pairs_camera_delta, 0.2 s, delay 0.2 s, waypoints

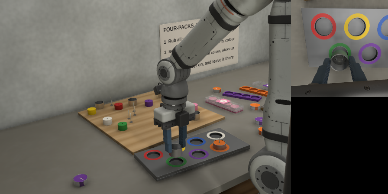R 86 138 941, 5 94 35, 85 -23 48, 39. Base. Camera 529, -6 -94 -35

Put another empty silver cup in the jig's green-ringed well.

position x=+1 y=+10 z=+3 rotation rx=-0.2 ry=+0.0 rz=-0.4 grip=-1 | base forward=+0 left=+0 turn_left=+0.0
